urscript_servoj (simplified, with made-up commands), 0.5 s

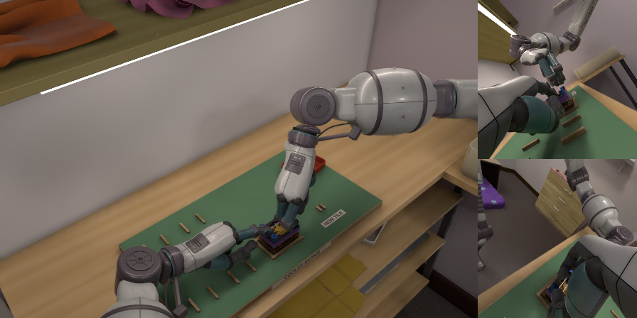R joints 78 40 -70 102 97 -72 -58, 586 -34 82, 0 0 -100, -36 93 0, 9, tips 24 37 134, 26 80 135, 9 54 92. L joints 49 42 -44 89 124 -60 -85, 623 92 24, -1 -61 -79, 0 79 -61, 0, tips 44 -96 117, 40 -137 149, 7 -50 80. Torso joints 502. Base. Camera 135 471 799, 61 -48 -63, -64 -77 -3
right: servoj([1.3590, 0.6927, -1.2285, 1.7886, 1.6888, -1.2491, -1.0079])
right: rq_move(235)
right: set_thumb([0.024, 0.037, 0.134])
right: set_index([0.026, 0.080, 0.135])
right: set_middle([0.009, 0.054, 0.092])
left: servoj([0.8630, 0.7407, -0.7728, 1.5541, 2.1720, -1.0504, -1.4860])
left: rq_move(255)
left: set_thumb([0.044, -0.096, 0.117])
left: set_index([0.040, -0.137, 0.149])
left: set_middle([0.007, -0.050, 0.080])
set_torso([0.502])
set_base([0.000, 0.000, 0.0000])

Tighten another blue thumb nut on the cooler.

right: servoj([1.4247, 0.5755, -1.2760, 1.6441, 1.8049, -1.5276, -1.4444])
right: rq_move(234)
right: set_middle([0.009, 0.054, 0.093])
left: servoj([0.8775, 0.7465, -0.7984, 1.5660, 2.1250, -1.0322, -1.4625])
left: set_index([0.038, -0.115, 0.155])
set_torso([0.501])
set_base([0.000, 0.000, -0.0002])
